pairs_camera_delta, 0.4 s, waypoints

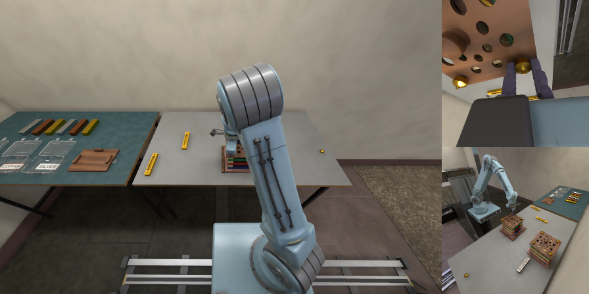R 51 13 729, 0 66 75, -12 74 -66, 24. Base. Camera 713, 0 -66 -75

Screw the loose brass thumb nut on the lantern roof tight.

position x=+9 y=+5 z=-3 rotation rx=-0.3 ry=+36.7 rz=+40.8 grip=-8 | base forward=+0 left=+0 turn_left=+0.0
